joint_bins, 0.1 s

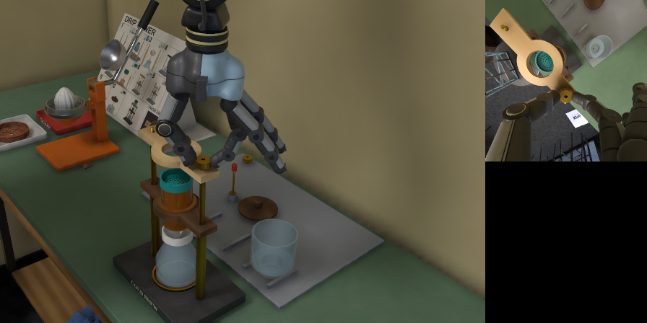R joints -3 35 -12 123 18 24 -8, 587 -68 333, -1 0 -100, 96 -28 -1, 19, tips 0 -23 175, 30 119 162, 0 20 177, -30 119 162. Torso joints 794. Base. Camera 448 -808 771, 23 83 -51, 97 -23 6

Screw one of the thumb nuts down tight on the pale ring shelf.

123 129 122 128 136 129 140 7 128 129 128 128 126 130 128 128 128 128 126 130 127 128 128 128
